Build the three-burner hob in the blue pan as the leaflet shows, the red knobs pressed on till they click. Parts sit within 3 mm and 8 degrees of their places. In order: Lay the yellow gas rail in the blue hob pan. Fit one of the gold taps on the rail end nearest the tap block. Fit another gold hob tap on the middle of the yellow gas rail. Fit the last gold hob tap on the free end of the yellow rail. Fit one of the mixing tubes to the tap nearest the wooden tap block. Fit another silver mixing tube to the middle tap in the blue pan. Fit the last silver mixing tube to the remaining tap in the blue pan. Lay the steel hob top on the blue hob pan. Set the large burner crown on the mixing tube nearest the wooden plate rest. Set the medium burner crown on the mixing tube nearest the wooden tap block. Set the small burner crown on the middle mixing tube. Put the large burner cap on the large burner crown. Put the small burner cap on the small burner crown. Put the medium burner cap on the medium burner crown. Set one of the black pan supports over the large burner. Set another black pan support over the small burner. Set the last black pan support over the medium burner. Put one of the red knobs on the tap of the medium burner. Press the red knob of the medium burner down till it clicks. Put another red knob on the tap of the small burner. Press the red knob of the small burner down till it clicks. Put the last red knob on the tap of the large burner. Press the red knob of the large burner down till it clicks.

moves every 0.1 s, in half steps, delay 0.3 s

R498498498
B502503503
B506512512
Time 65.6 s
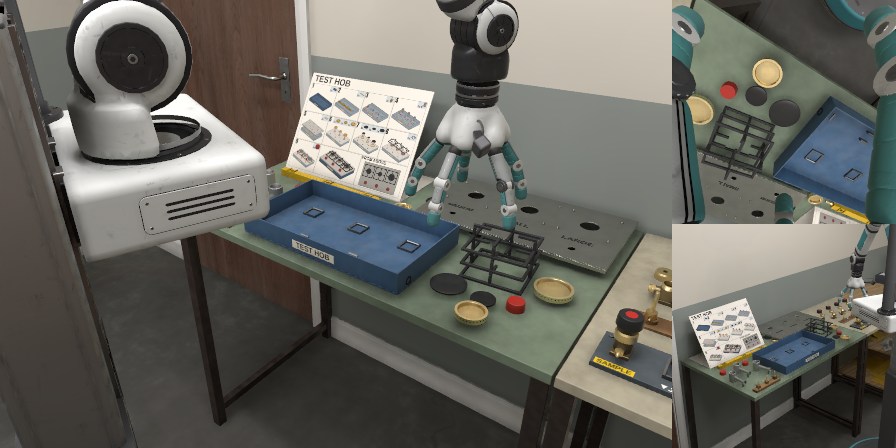C528 R553594436500600500452500588158t500410647i585472647m553573647r447573647l415472647e491453413

B512524524
B518536536
B522545545
B525551552
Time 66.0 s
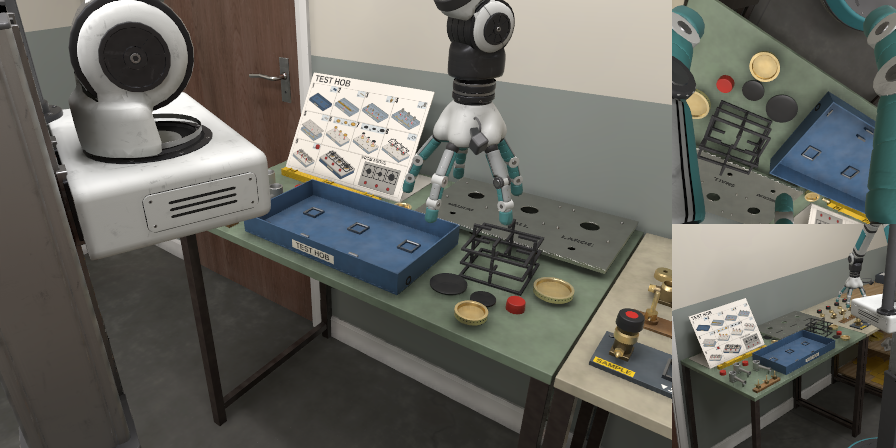C528 R551593441500600500450500587158t500410647i585472647m553573647r447573647l415472647e491453416

B527555555
B527556557
B525554555
B523549550
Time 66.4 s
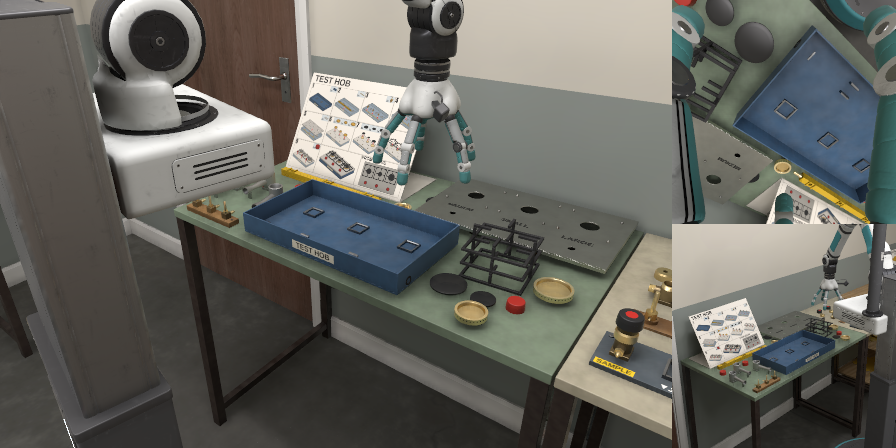C528 R541594481500600500439500579158t500410647i585472647m553573647r447573647l415472647e486453443

B520542543
R502498494 B516533534
B511522523
B506510511
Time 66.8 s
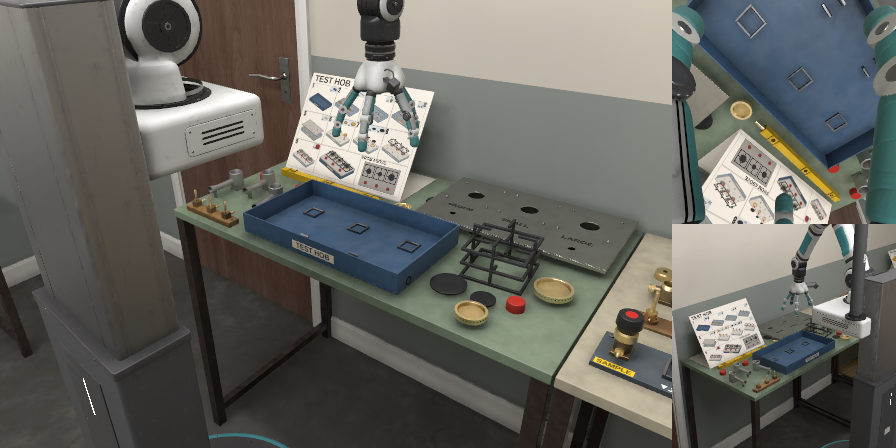C528 R523594522500600499427500568158t500410647i585472647m553573647r447573647l415472647e474452477

hold
hold
hold
hold
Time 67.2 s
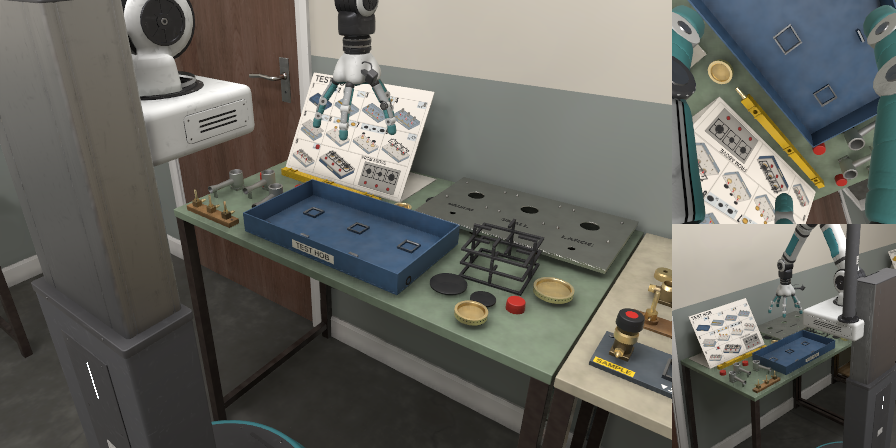C528 R515594536500600499423501564158t500410647i585472647m553573647r447573647l415472647e467452491

hold
hold
hold
hold
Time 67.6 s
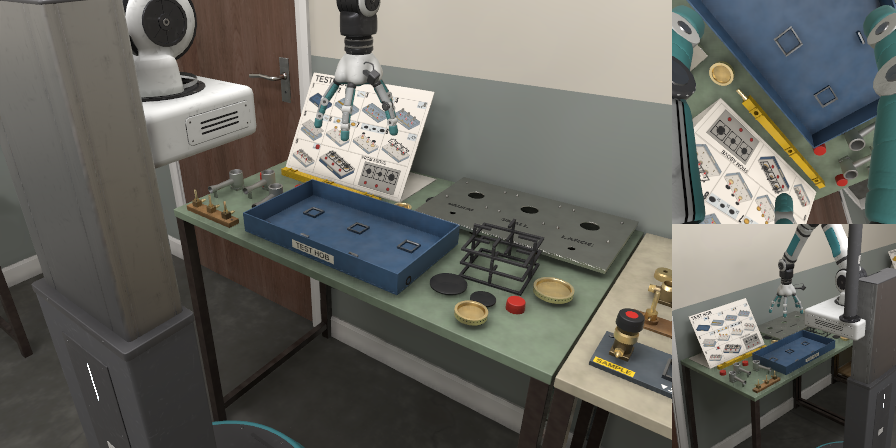C528 R515594536500600500423500564158t500410647i585472647m553573647r447573647l415472647e467453491

R500500498
R500508498e500510500
R500520498e500522500
R500530496e500534500
R500540498e502540502
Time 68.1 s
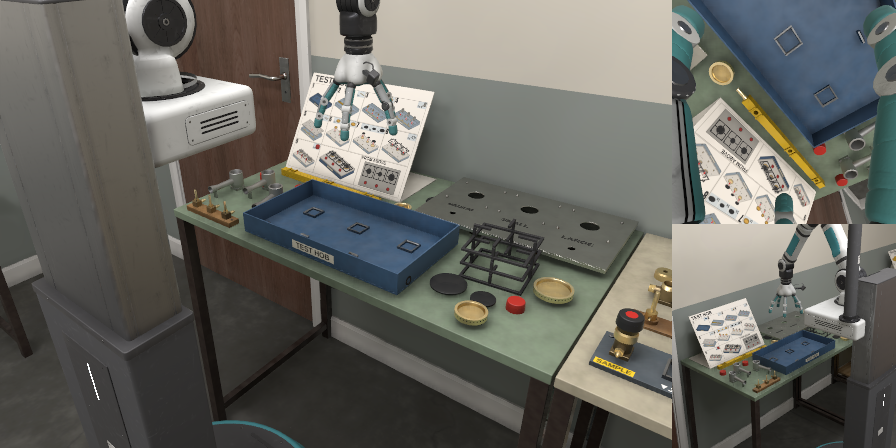C528 R515594536500600500423500564158t500410647i585472647m553573647r447573647l415472647e467453491

R498550498e506546506
R498548498e506546504
R500542496e502542502
R500534496e498538498
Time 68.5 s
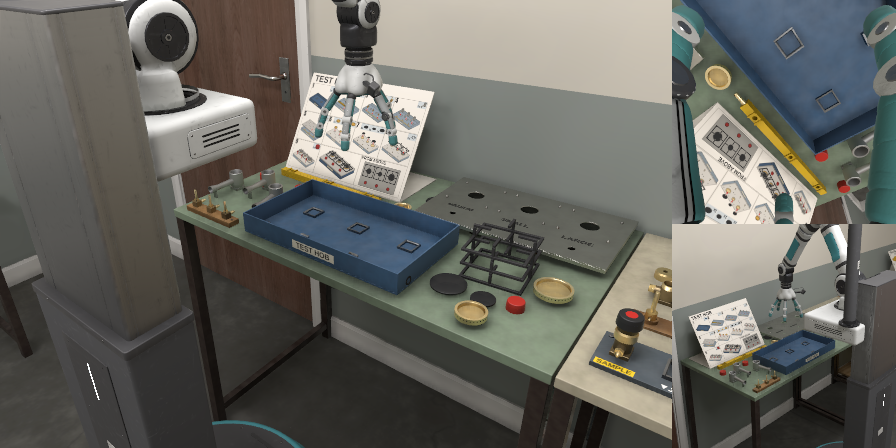C528 R515601536500600500423500564158t500410647i585472647m553573647r447573647l415472647e467459491

R500536498e498540500
R500538498e500542500
R500540498e500542500
R500540498e500542500
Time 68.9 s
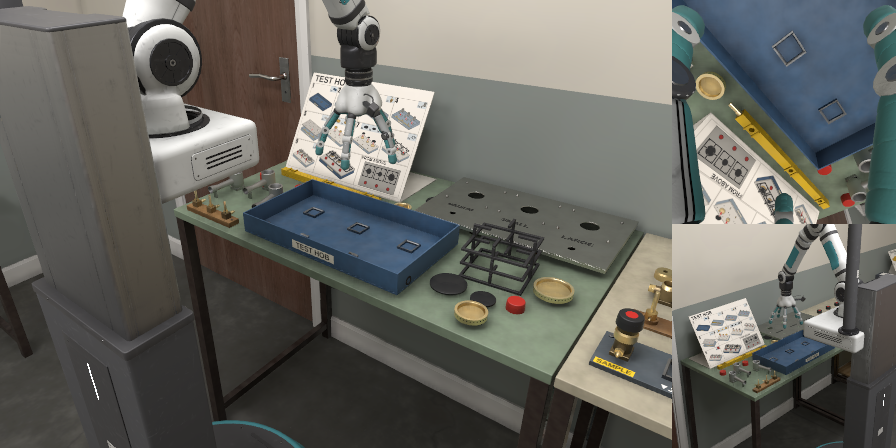C528 R515611536500600500423500564158t500410647i585472647m553573647r447573647l415472647e468469492

R498540498e500542500
R498540498e500542500
R500540498e500542500
R500540498e502542500
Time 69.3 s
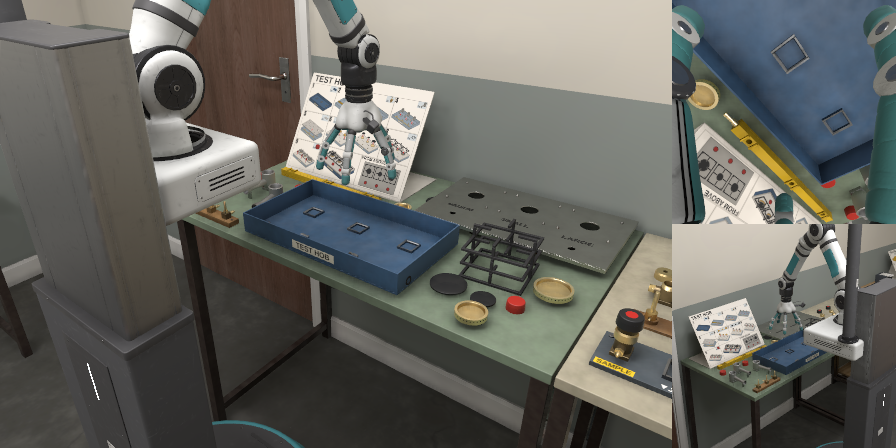C528 R515619536500600500423500564158t500410647i585472647m553573647r447573647l415472647e468478492

R500538498e500540500
R500538498e500540500
R500532498e496538496
R500520498e494530494
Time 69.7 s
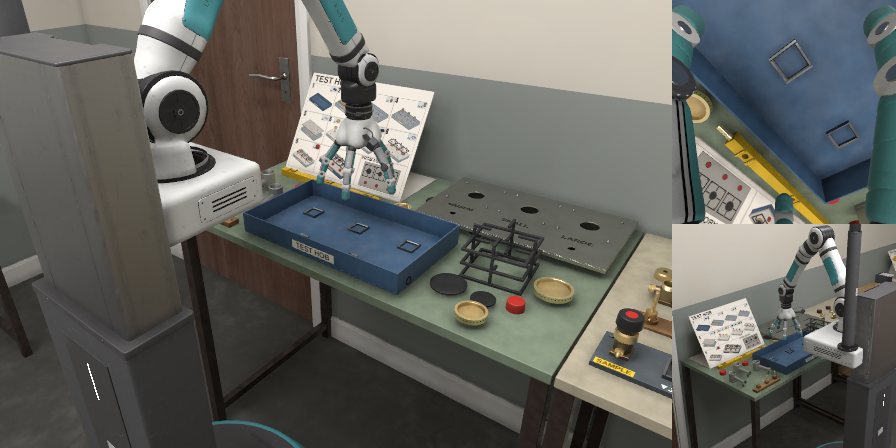C528 R515629536500600500423500564158t500410647i585472647m553573647r447573647l415472647e468487492

hold
hold
R500500498
hold
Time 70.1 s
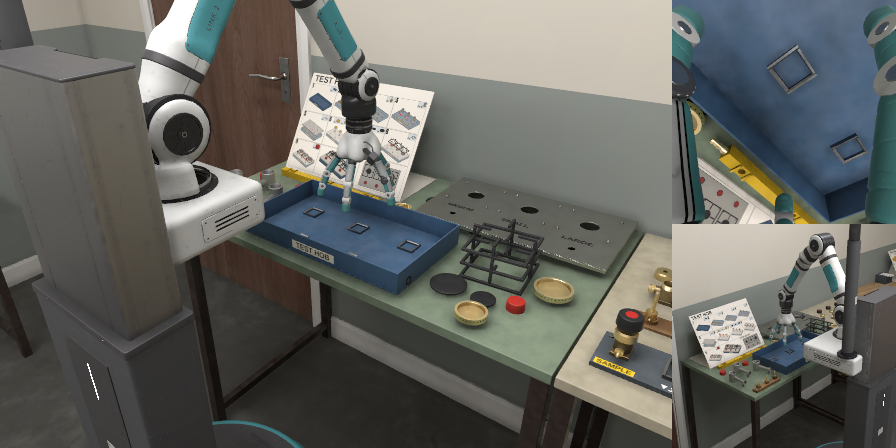C528 R515636536500600500423500564158t500410647i585472647m553573647r447573647l415472647e467495491

hold
R491490520500498500500t500501500i499500500m499499500r501499500l501500500
R483482543502496498500t500505500i495502500m497496500r503496500l505502500
R476476567502494498500t500508500i492503500m495494500r505494500l508503500
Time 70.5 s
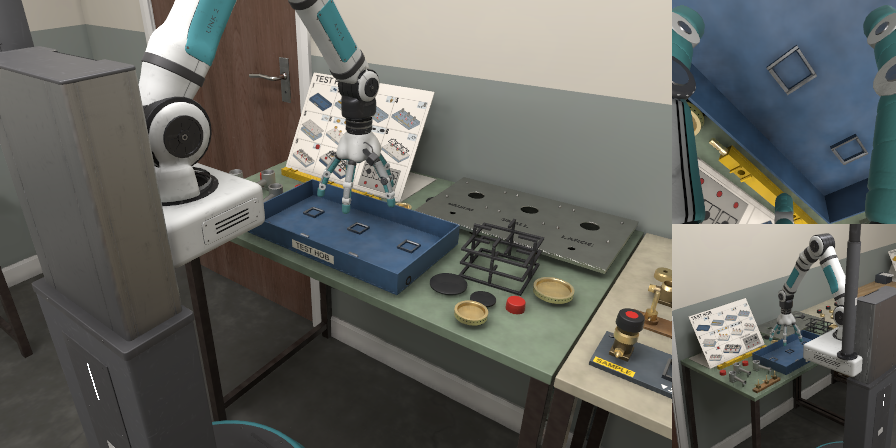C528 R515636536500600500423500564158t500410647i585472647m553573647r447573647l415472647e467495491

R469474583502492498500t500510500i491503500m494492500r506492500l509503500
R467474591502492498500t500510500i491503500m494492500r506492500l509503500
R467474593502492498500t500507500i491503500m494492500r506492500l509503500
R469472593502492498500t500506500i490503500m494492500r506492500l510503500
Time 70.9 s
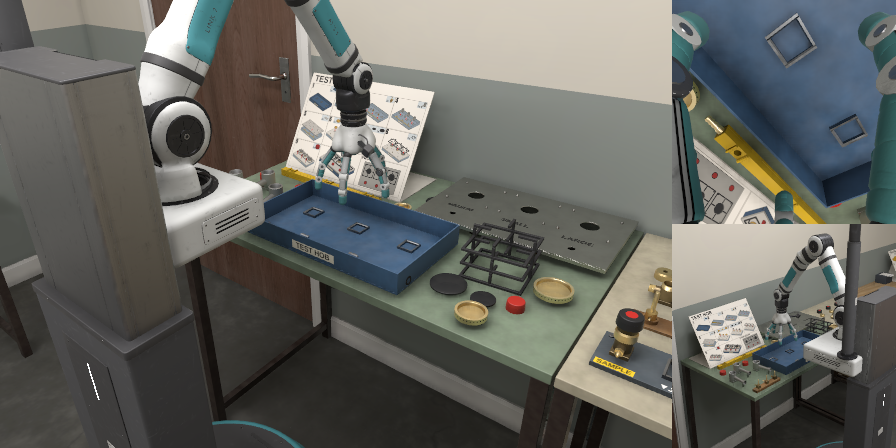C528 R512633545501600500421500562153t500415647i580474647m550568647r450568647l420474647e465495494

R467472591504490498500t500505500i490503500m494491500r506491500l510503500
R467474591504490498500t500506500i490503500m494491500r506491500l510503500
R467472591504492498500t500507500i490503500m494491500r506491500l510503500
R469472591502492500500t500508500i489503500m494491500r506491500l510503500
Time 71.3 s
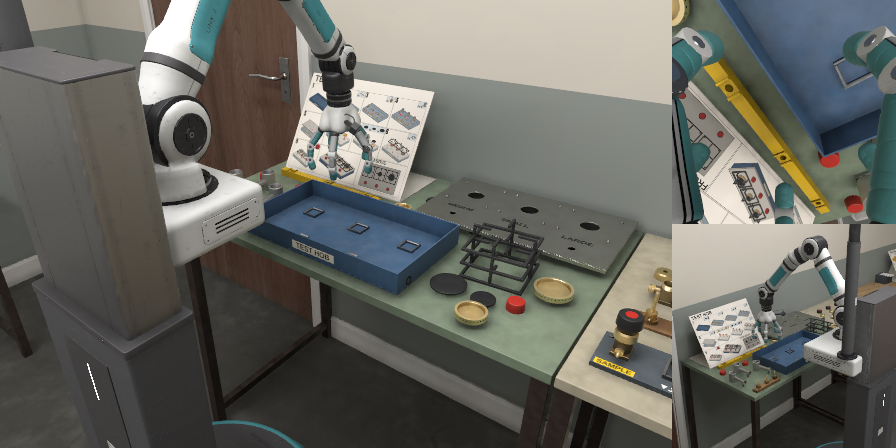C528 R505627566503600501418502557129t500426647i569478647m542558647r458558647l431478647e460497501

R469472591502492500500t500508500i489504500m493491500r507491500l511504500
R467474591504492498500t500508500i489504500m493491500r507491500l511504500
R467474589504492498500t500508500i489504500m493491500r507491500l511504500
R473472577504492498500t500508500i489503500m493490500r507490500l511503500
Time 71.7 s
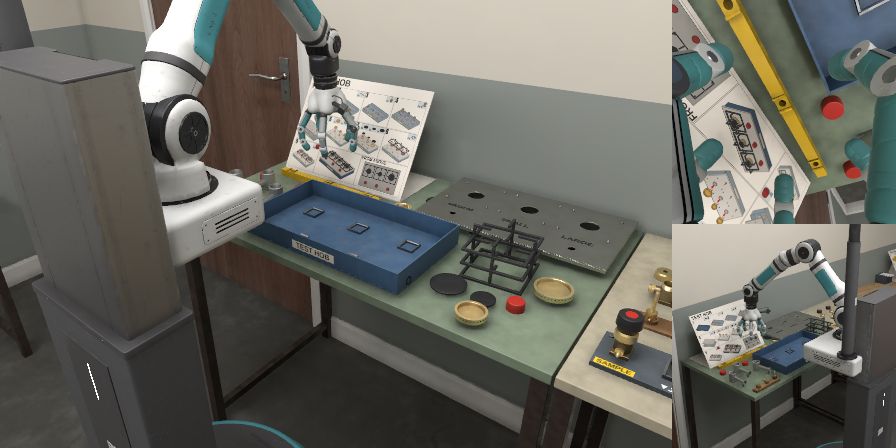C528 R497621586504600503414502551106t500435647i556482647m535548647r465548647l444482647e457501509

R484472558504492498500t500509500i489503500m493490500r507490500l511503500
R501472516502490498500t500510500i494502500m497495500r503495500l506502500
R517474477502490498500t500511500i494502500m497495500r503495500l506502500
R528484451504494498500t500511500
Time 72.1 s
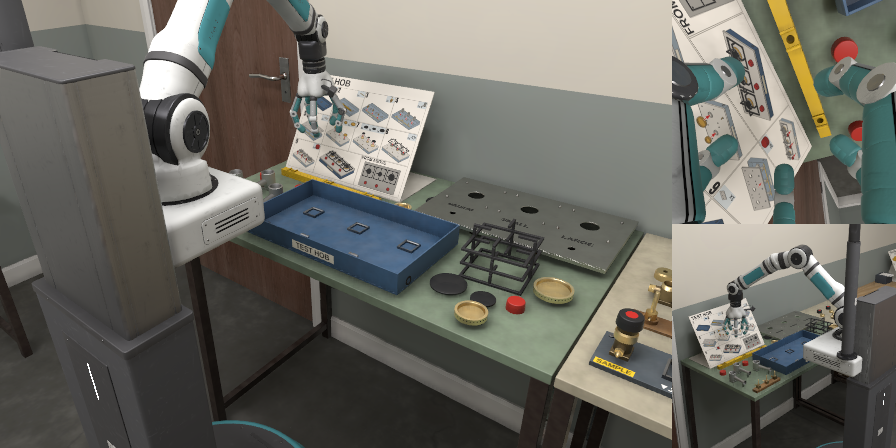C528 R491616606505600505411502546081t500445647i543486647m526537647r474537647l456486647e455507517

R532498441502496498500t500506500
R524520453500496498500t500506500
R515538472t500504498i495502498m497496498r503496498l505502498
R506554486500498500500t500503500i500500499m499500500r501500500l501500500
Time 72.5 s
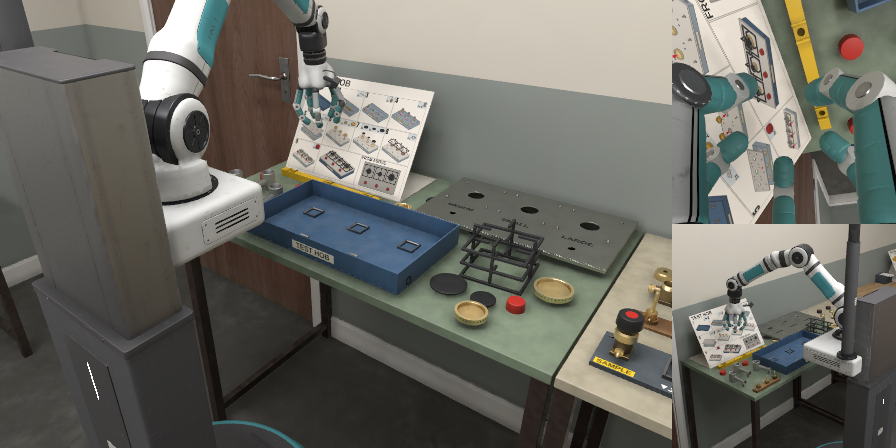C528 R493611604506600507409503540061t500458647i535488647m522530647r478530647l465488647e455504514

R502564492t500501500
R500568496
R500568496i501500501m501501500r499501500l499500500
R500570496
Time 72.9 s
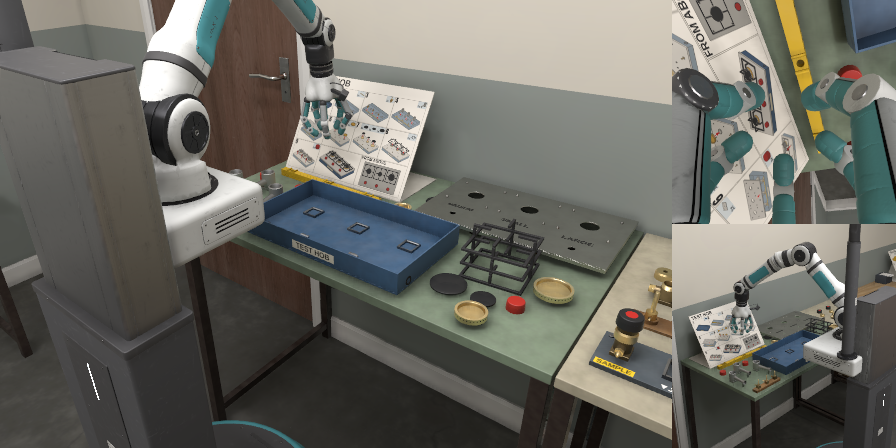C528 R497617598507599507408504538053t500464646i532489646m520527646r480527646l468489646e457504513

R500570496
R500562498
R500550498
R500528496
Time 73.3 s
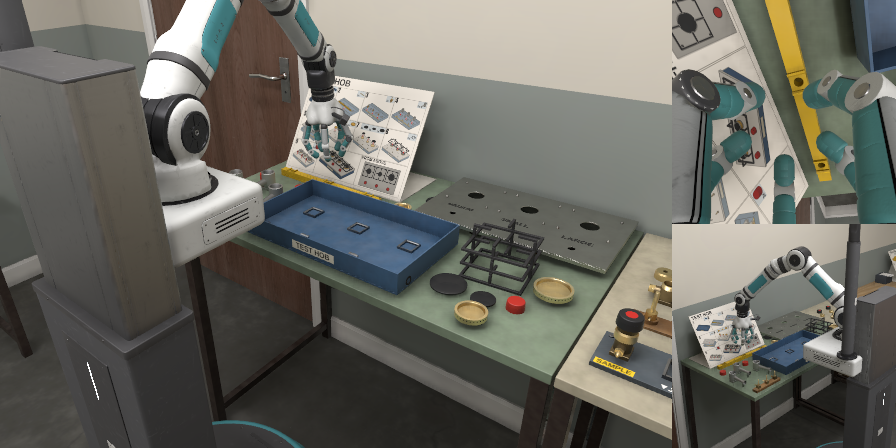C528 R497635597507600507408504538055t500464647i534489647m521529647r479529647l467489647e459510519

hold
hold
hold
R500498498
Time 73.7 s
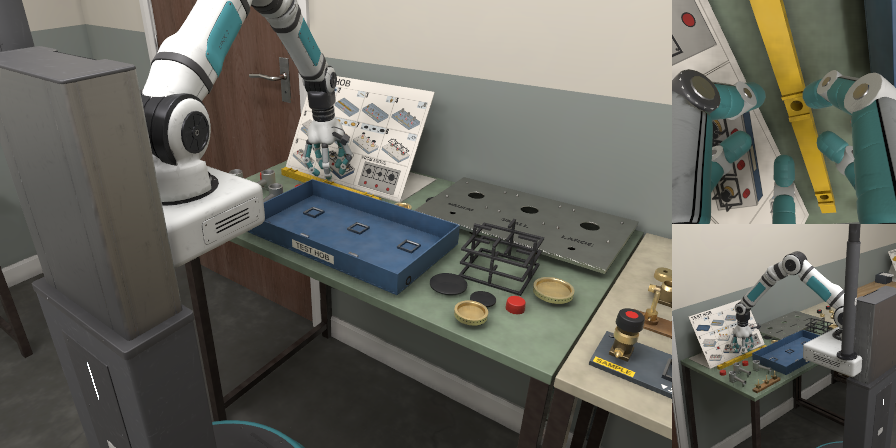C528 R497646597507600507408504538056t500464647i534489647m521529647r479529647l466489647e461515523

hold
hold
R500496496
hold
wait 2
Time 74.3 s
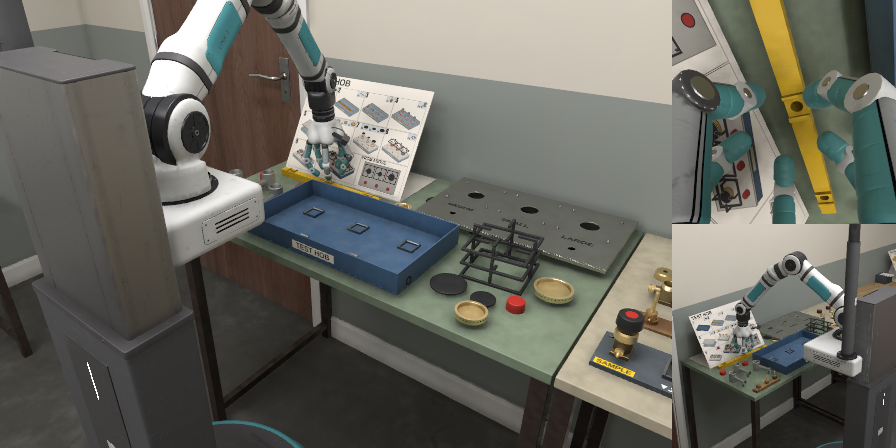C528 R497646597507600507408504538056t500464647i534489647m521529647r479529647l466489647e461515523

R500512498502502500500
R500526498502504500500
R500532498500504500500
R500528498
R500524498
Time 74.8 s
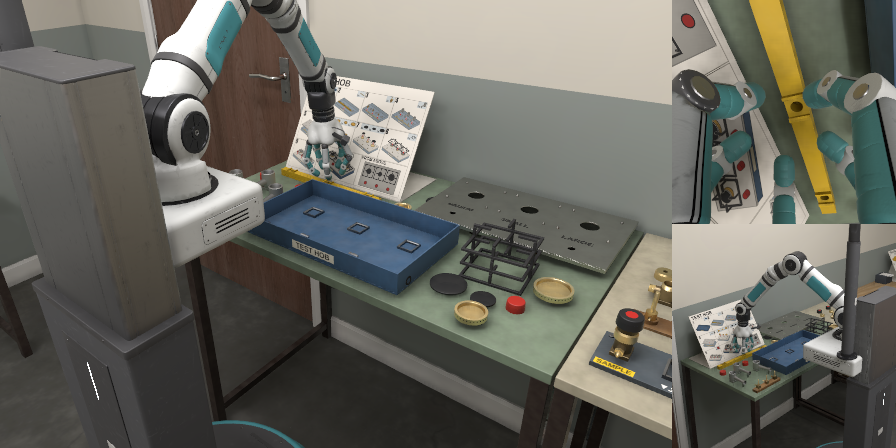C528 R497647597507599508408503539056t500464647i534489647m521529647r479529647l466489647e462516523

R500522498
R500514500
hold
R500500498l498499501
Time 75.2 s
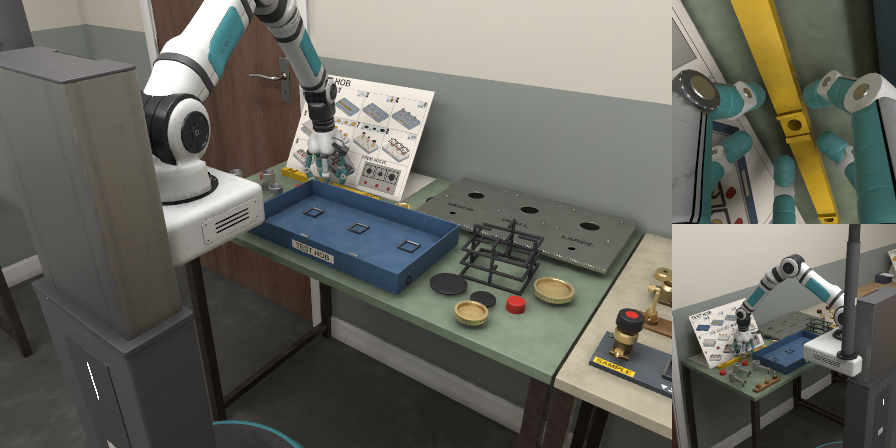C528 R497654597507599507409503540056t500464647i534489647m521529647r479529647l467489646e463519525

Rt500502500i498501500m499498500r501498500l501500501
Rt500505500i494502500m497496500r503496500l504502500
Rt500505500m497496500r503496500l506502500
Rt500505500i494502500m497496500r503496500l506502500
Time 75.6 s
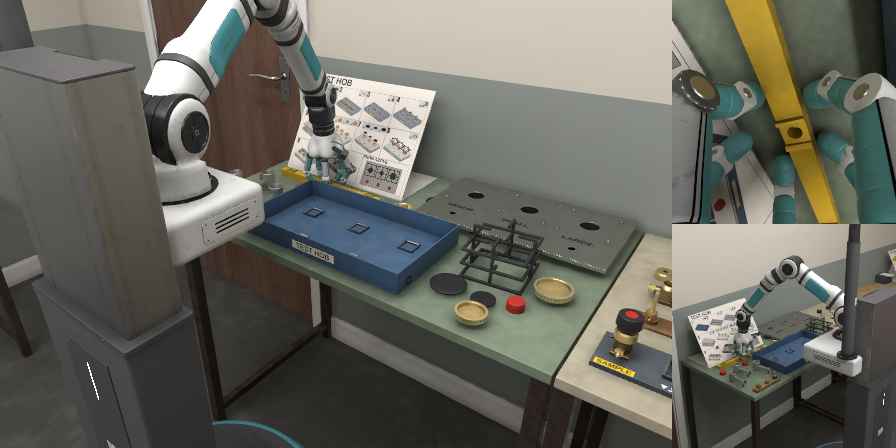C528 R497656597507599508409504540056t500464647i534489647m521529647r479529647l467489647e463521526

Rt500505500i499500500m497496500r503496500l505502500
Rt500505500m500499500r503496500l506502500
Rt500506499r504495499l506502499
Rt500506499i499500499r504495499l506502499
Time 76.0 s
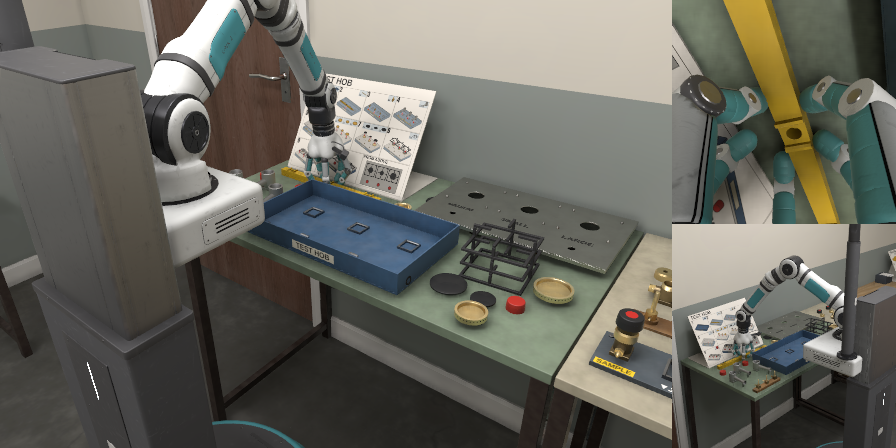C528 R497656597507599507408503540046t500470647i529491647m518525647r482525647l472491647e463521526

Rt500506500m499500499r504496500l506502500
Rt500505500r503496500
Rt500506500r504496500l505501500
Rt500507499r504495499l506502499
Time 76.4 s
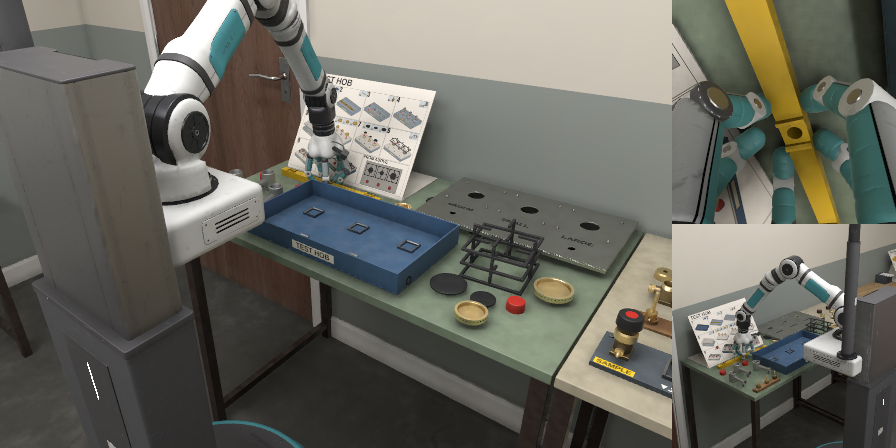C528 R497656597507599508408503540039t500475647i530491647m519525647r485520647l478493647e463521526

Rt500507499r505495499
Rt500508499r505495500l505502500
Rt500507499r504496500l504501501
Rt500508498r505495499l504501500
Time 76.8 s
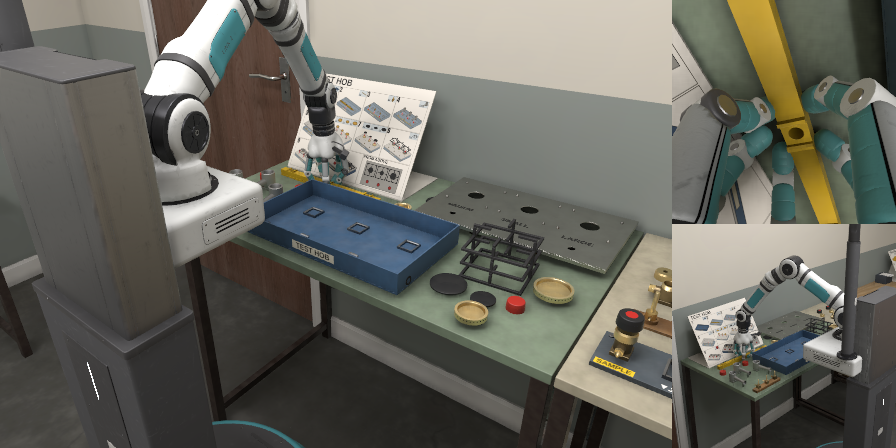C528 R497656597507599508408503540033t500479648i531491647m520526647r487516647l484495647e463521526

Rt500508499r506494499l506502500
Rt500508498m498499499l507502501
Rt500509498r506494498l507502501
Rm498499499r507492500l506502500
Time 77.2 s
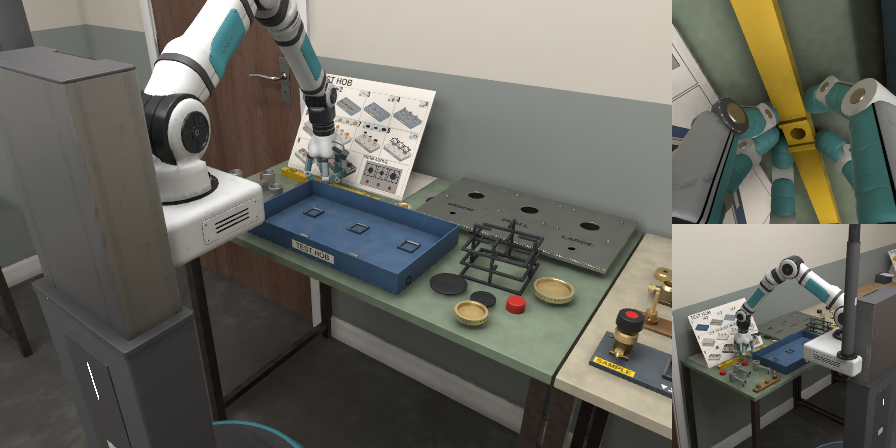C528 R497656597507599508408503540027t500484648i532492647m520526647r490512648l489496647e463521526

Rt500514492i484502494m490488494r511486489l516506488
Rt500522484i471506485m482477486r518475475l528509475
Rt500528478i463509478m477470478r523469463l535511465
Rt500526480m477473480r522470467l532510469
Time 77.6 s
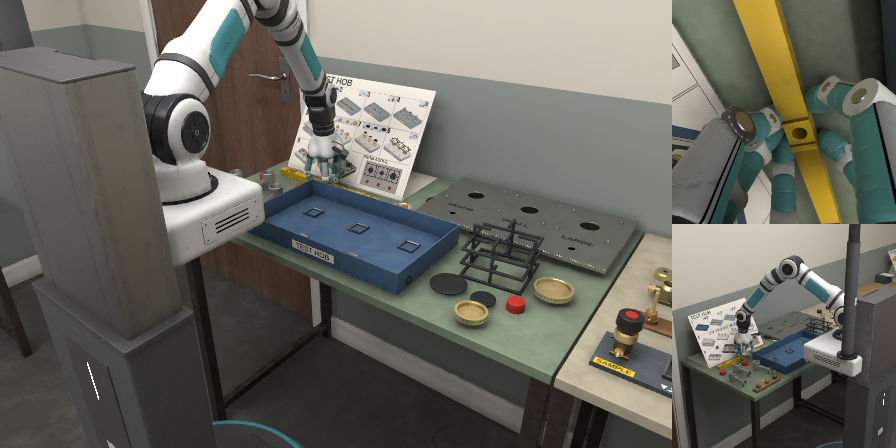C528 R497656597507599508408503540024t500488649i532492647m521527647r492510651l492497650e463521526

Rt500524483l529510472
Ri465506480r521471470
hold
hold
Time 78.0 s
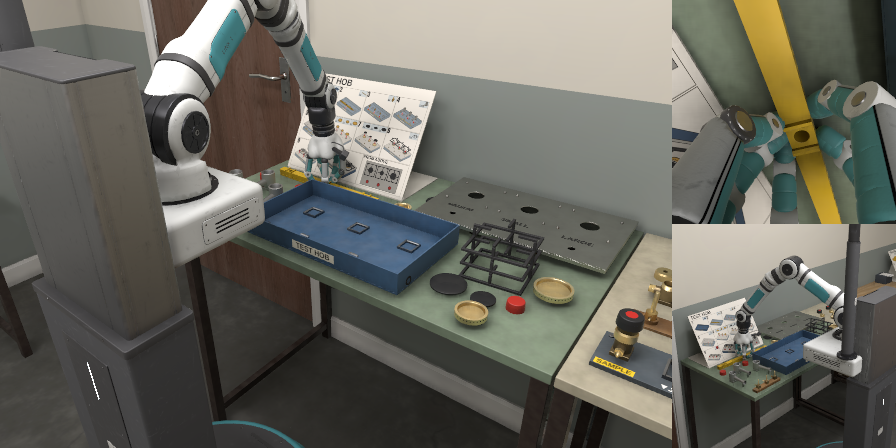C528 R497656597507599507409503540016t500492646i530496646m522521645r495508647l498499645e463521526

hold
R500494498
R500492498
hold
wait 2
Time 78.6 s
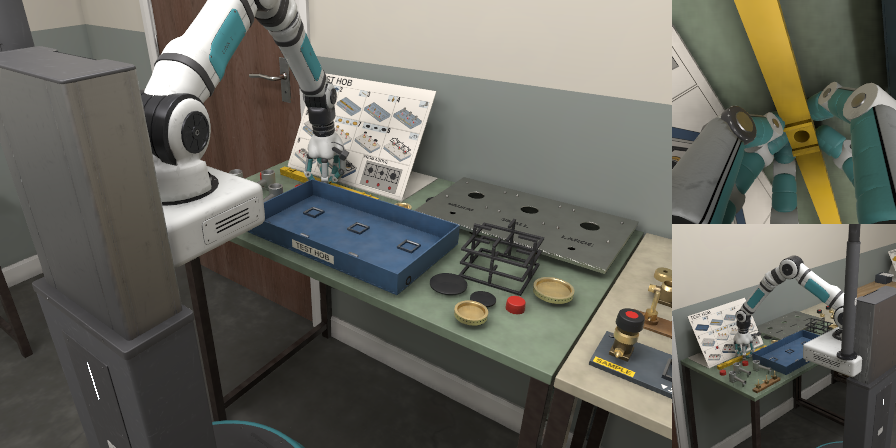C528 R497656597507599508408503540016t500492646i530497646m522521645r495508647l498499645e463521526

R500468498
R500442496
R500426492t500524482
R501428484
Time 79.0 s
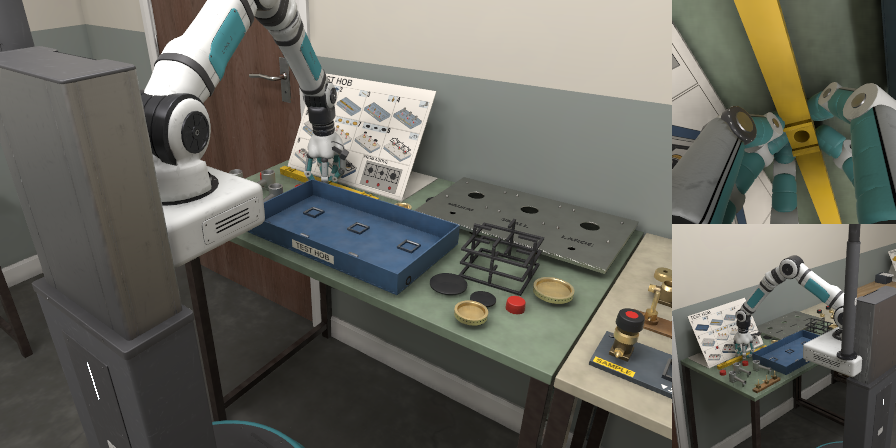C528 R497655597507599507408503540016t500492646i530497646m522521645r495508648l498499645e463521526

R501438470498500502500
R502452452496500504500
R502470426494500506500
R503482406492498506500
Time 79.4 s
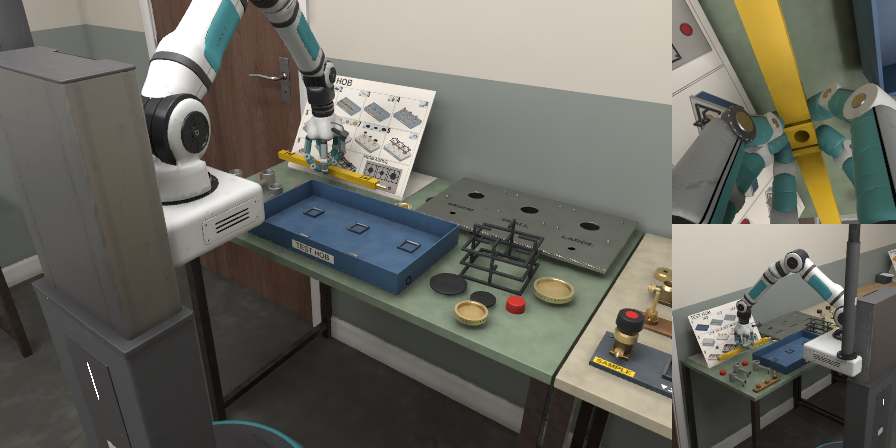C528 R497641595507599508408503540016t500492646i530497646m522521645r495508648l498499645e461512520

R501490396492498508500
R501492394492498508500
R501492394492498508500
R501490394490498508500
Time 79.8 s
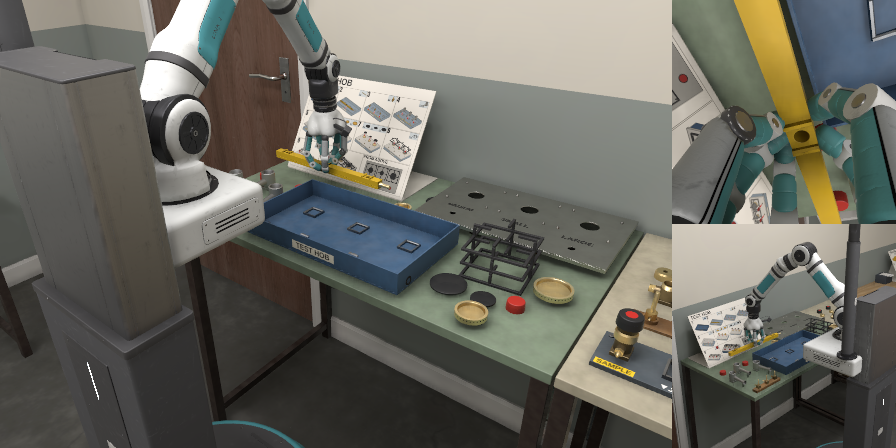C528 R497635578503600503408502539016t500492646i530497646m522521645r495508647l498499645e460504511

R503490394490500508500
R503492394492500508500
R501492394492498508500
R501492394490498506500
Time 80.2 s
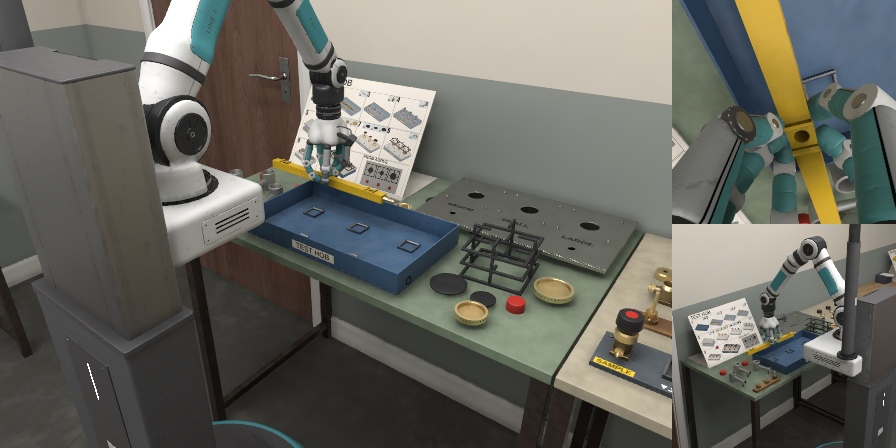C528 R497634555498600497408499538016t500492646i530498646m522521645r494508647l498499645e460497501

R501492394490498506500
R501492394490498508500
R503492396490498508500
R503496402492498506500
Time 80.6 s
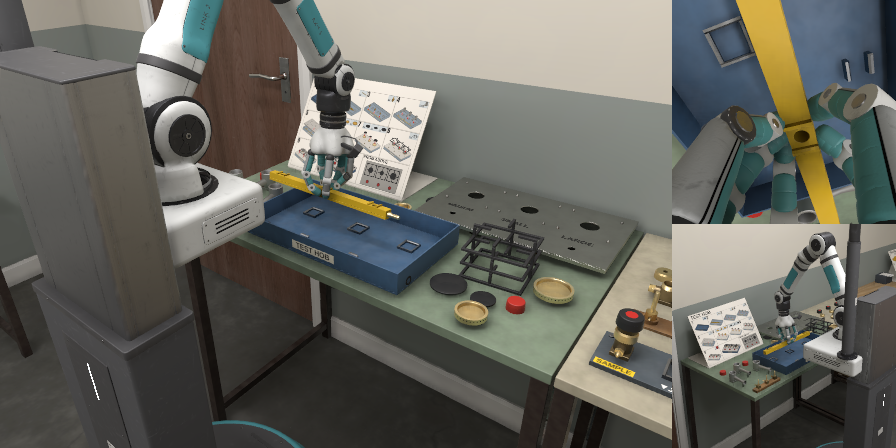C528 R498633532493599491407497538016t500492646i530498646m522521645r494508647l498499645e460492491

R500508432494500504500
R501520464496500502500
R500516486
hold
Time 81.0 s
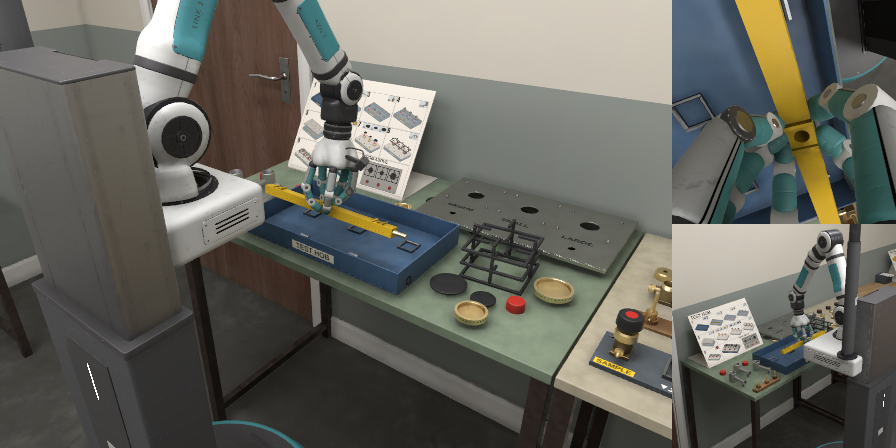C528 R498633511488598485407494537016t500492646i530498646m522521645r494508647l498499645e460489482

hold
R500496498
hold
R500500498
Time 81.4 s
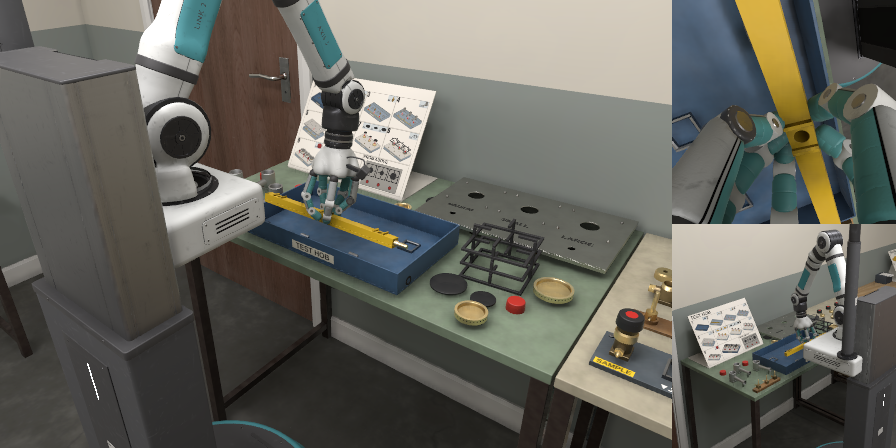C528 R498636508487598484407494537016t500492646i530498646m522521645r494508648l498499645e462490483

R500500498
hold
hold
hold
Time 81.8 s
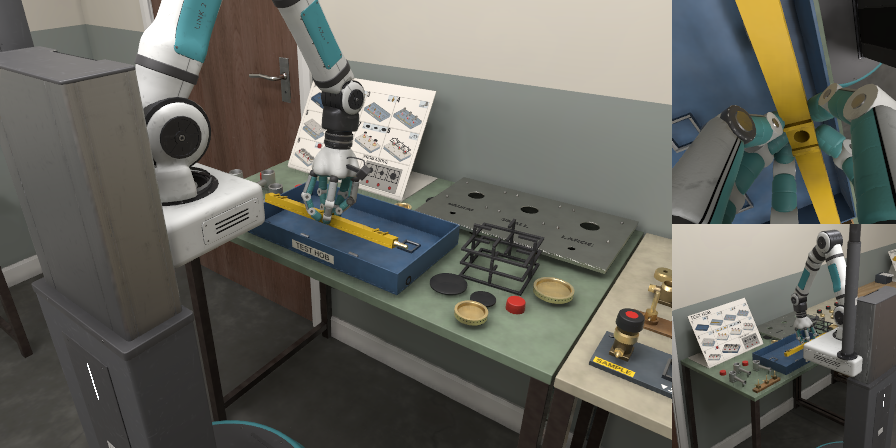C528 R498636508487598484407494537016t500492646i530498646m522521645r494508647l498499645e462490483

R500520498
R500542498500498502500
R500550500
R500546500500498500500
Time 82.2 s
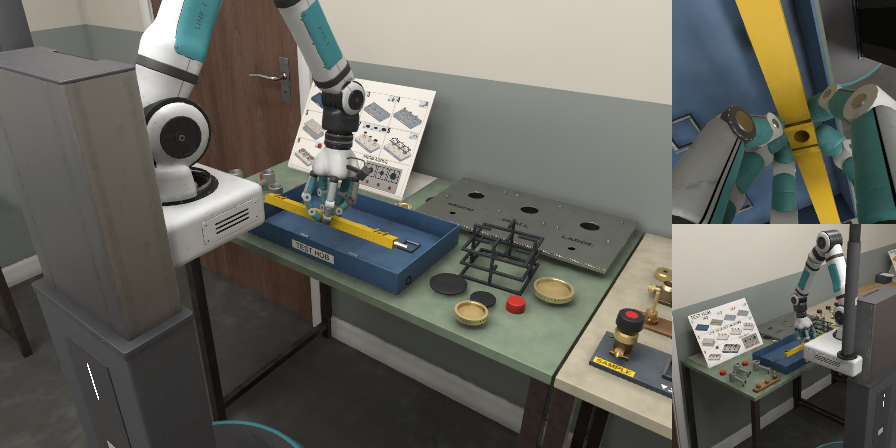C528 R499637508488598484407494537016t500492646i530498645m522521645r494508647l498499645e462490483

R498536498
R498524496
R498514498
R498510498
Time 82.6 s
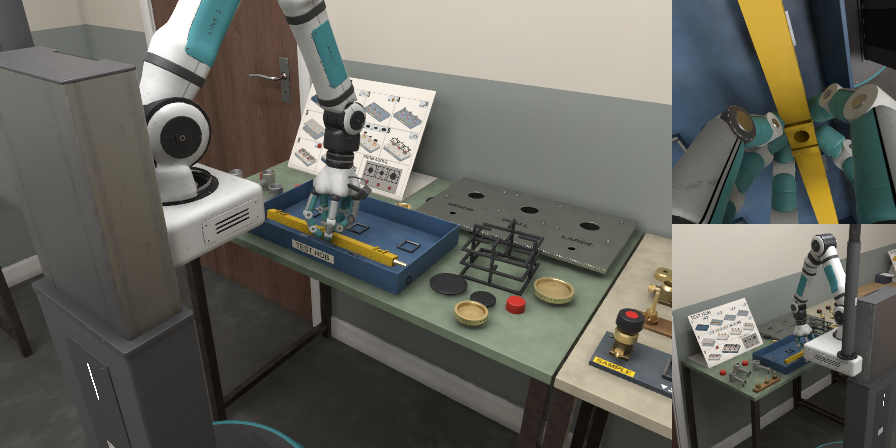C528 R498648509487598484407493535016t500492646i530498645m522521645r494508647l498499645e470495489

R498504502
R496502502
R496504502
R498508498
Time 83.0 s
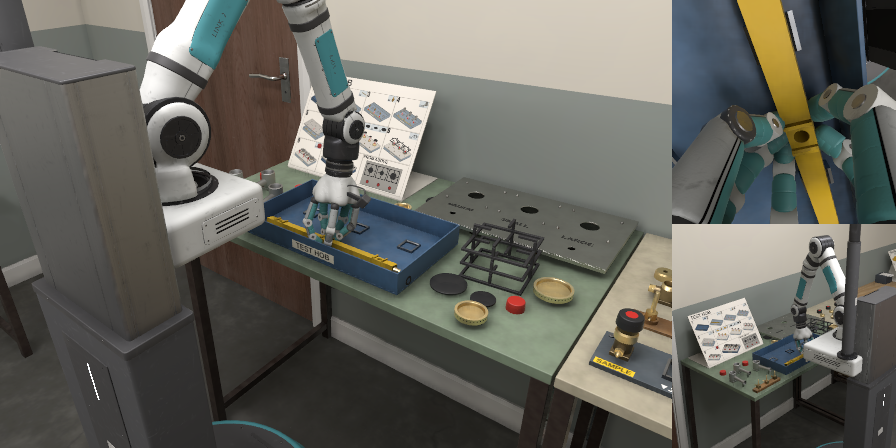C528 R498652508487598484407493535016t500492646i530498645m522520645r494508648l498499645e473498491

R500506498
hold
hold
hold
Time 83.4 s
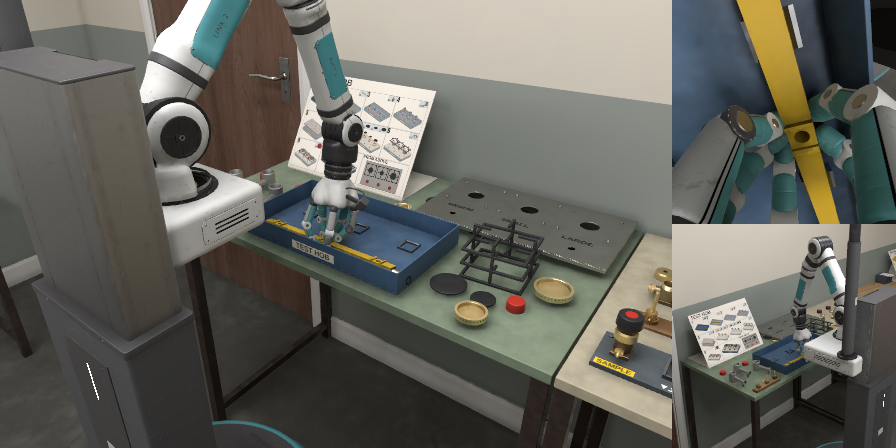C528 R497654509487598484407493535016t500492646i530498645m522521645r494508647l498499645e474499493

R500502500t500520486i470506483m479478484r518474474l524507478
Rt500502494i482502492m487488492r506491488l504501492
Rt500481500i498497499m497501500r491512498l478492501
Rt500476501i505494501m501506501r486520500l469490503
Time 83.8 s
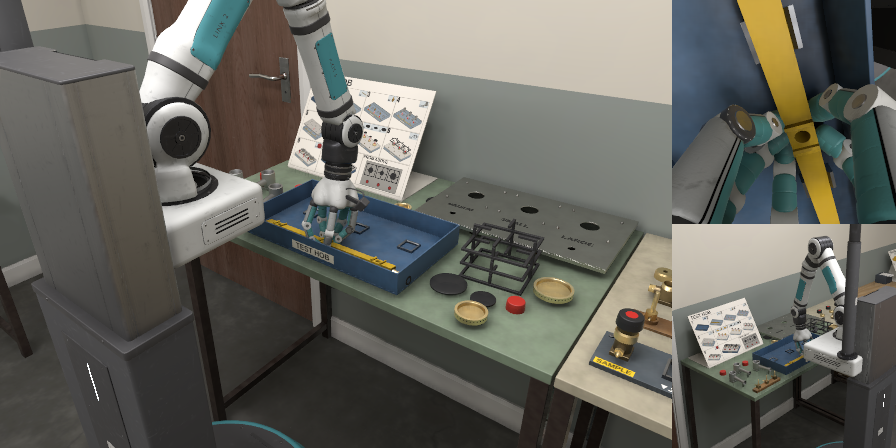C528 R498654509487598484407494535017t500491646i530498645m522521645r494509648l498500645e474499493

Rt500478502i506493502m501508502
Ri505493501m500508501r491513502
Rt500492500i502493500m498506500r496505500l488496502
Ri500493500m497504500l488496502
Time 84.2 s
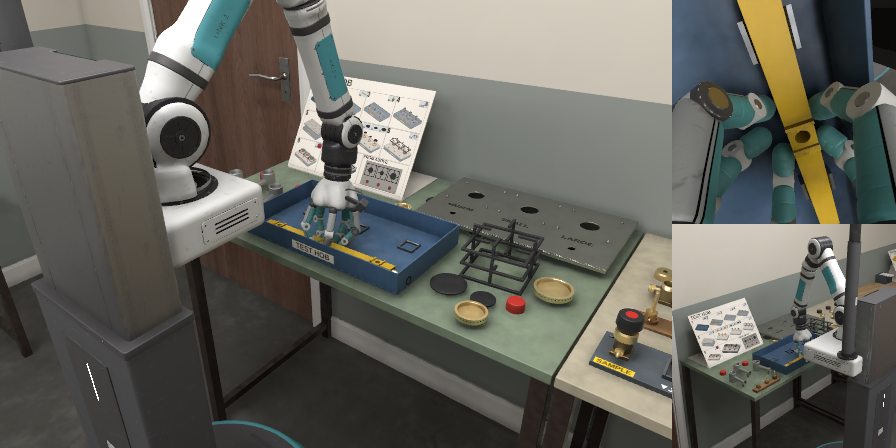C528 R497654509487598484407493535042t500472646i533496646m523524646r485521646l479493645e474500493

Rt500498500i498493500m496503500l488496503
Rt500503500i495499499m497497499r502497499l498500502
Rt500506499i492503498m496493498r504494499l503501501
Rr504495499
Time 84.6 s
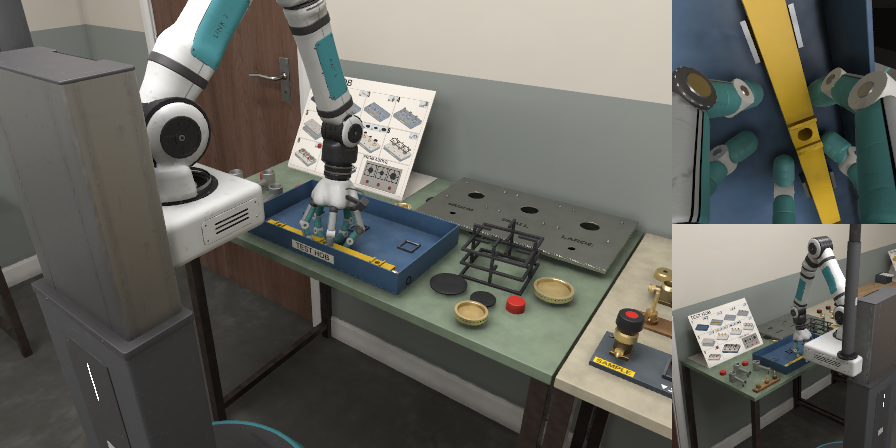C528 R497654509487598484407494535059t500462646i537488647m522531647r479529646l471491644e474499493

hold
R504486502t500498501i498501500m499499500r497504501l491497503
R506462506i498500499l489497503
R502448512500498500500i497500500l493498502
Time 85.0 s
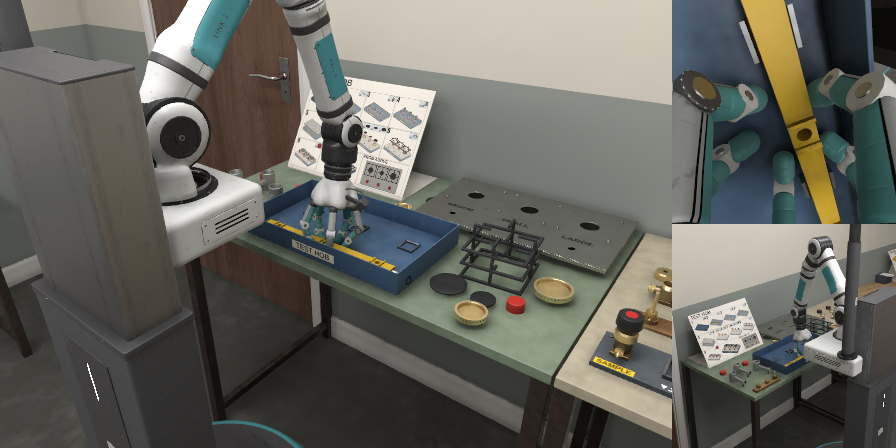C528 R497654509487598484407494535050t500467645i535489647m521529647r483524645l474492644e474499493

R487448520502496500500l498500500
R463460529502492500500t500503500i497501500m498497500r502498501l505502500
R437476540502488500500t500507500i495502500m496494500r504494500l509503499
R418488547504484502500t500510500i492503500m494492500r506492500l511503500
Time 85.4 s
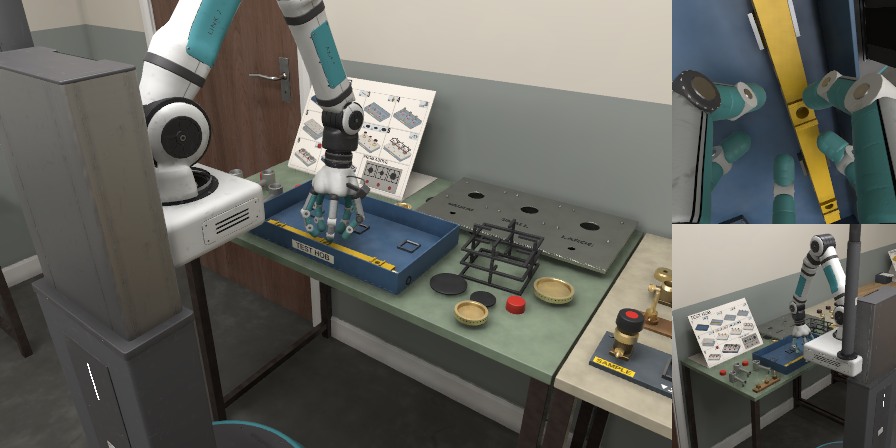C528 R498646511487598484406494534054t500465646i533489647m521529647r480528646l466489647e470496490

R414492551504482502500t500505500i495502500m497496500r503496500l506501500
R414492551504484502500t500505500i495502500m496495500r503496500l505501500
R414492551506484502500t500501500i498500499m499498499r501499499l502501499
R412492551506484502500t500504498i494502497m496494497r504495497l507502497
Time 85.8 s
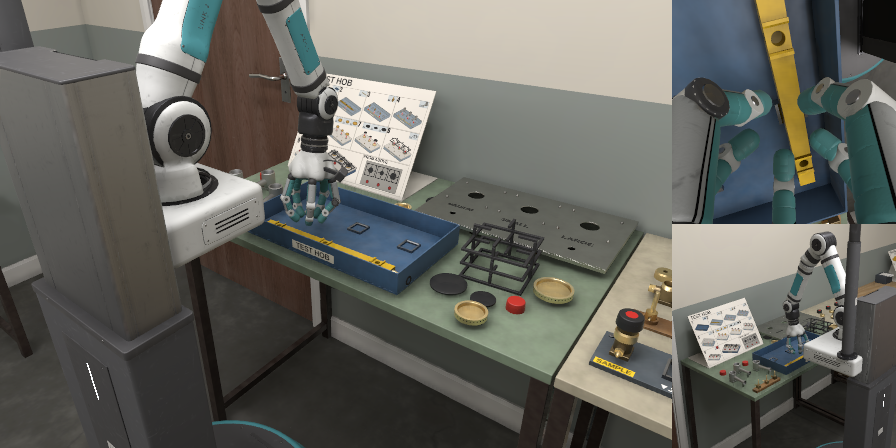C528 R483642520489598484403493525039t500473647i527491647m517523647r484522647l474492647e460492490

R414492551506484500500t500501500i499500500m499499500r501499500l502501500
R414492551504484500500m499500500l501500500
R414492551504484502500t500503499i497501499m498497499r502497499l503501499
R414494551506484502500i495502498m497496498r503496498l505502498
